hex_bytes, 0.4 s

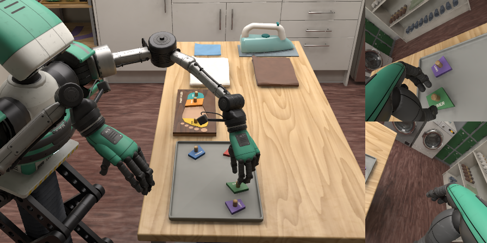R -142 615 731, 0 100 0, 92 0 -39, 96, tips 15 -12 123, 21 106 124, 4 106 125, -13 107 122, -28 104 102. L 148 841 998, -1 100 1, -33 -1 94, 35, tips 15 -22 124, 24 -72 125, 6 -71 125, -10 -40 66, -22 -39 60. Base. Camera 899, -1 54 84, 100 3 0

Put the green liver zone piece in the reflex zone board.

8008008008008008000008008008008008008008008008008008008008008008008027EA806800800800A37800800800800800800800800800800800800800800800800800800
